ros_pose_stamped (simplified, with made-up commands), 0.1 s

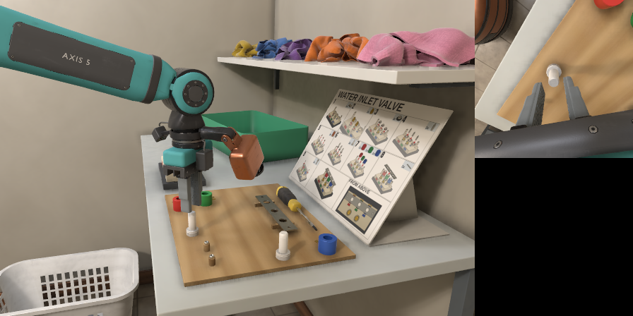R 631 -54 79, 0 0 -100, 86 52 0, 28. Camera 323 -680 376, 54 80 -28, 83 -56 -1
pose: {position: {x: 0.6314, y: -0.0538, z: 0.0794}, orientation: {x: 0.491, y: 0.871, z: -0.001, w: 0.000}}
gripper: {position: 0.0278}

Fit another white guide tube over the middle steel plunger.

pose: {position: {x: 0.6323, y: -0.0545, z: 0.0534}, orientation: {x: 0.491, y: 0.871, z: 0.000, w: 0.000}}
